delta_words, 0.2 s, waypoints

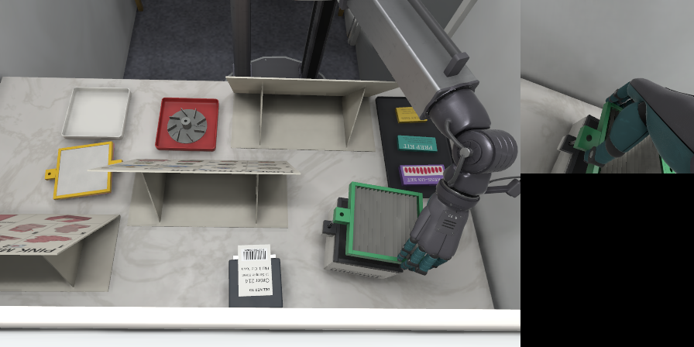R 337 679 144, 0 100 4, -31 3 -95, 85, tips 15 -6 123, 21 92 122, 4 95 123, -13 98 120, -28 89 104. Base. Camera 902, 2 92 40, 100 -3 0

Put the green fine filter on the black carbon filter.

R down 12 tipaway 0 close 15t503567484i499463499m501476498r501490501l500500500 B500500500
